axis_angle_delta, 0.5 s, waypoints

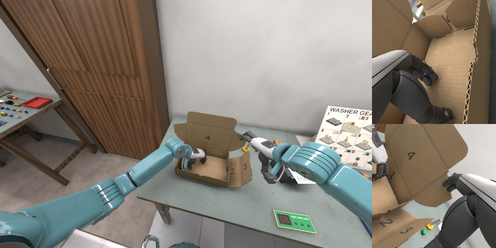R 467 -170 194, 17 -2 -99, 88 45 14, 96, tips 15 -37 106, 21 129 107, 4 130 108. L 488 45 18, 0 1 -100, -67 74 1, 57, tips 14 -11 124, 21 -83 125, 4 -83 125. Base. Head 13 42. Camera 129 19 632, 72 17 -67, 23 -97 0

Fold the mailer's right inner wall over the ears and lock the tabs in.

right position: 0.0 0.0 -0.1; rotation: 0.17 0.51 -0.84 0.2; thumb: 0.0 0.0 0.0; index: 0.0 0.0 0.0; middle: 0.0 0.0 0.0
left position: 0.0 0.0 -1.1; rotation: -0.93 -0.37 -0.07 0.2; gripper: 5.7; thumb: 0.0 0.0 0.0; index: -0.1 -0.1 0.1; middle: 0.1 -0.1 0.1
base: 0.0 0.0 0.0
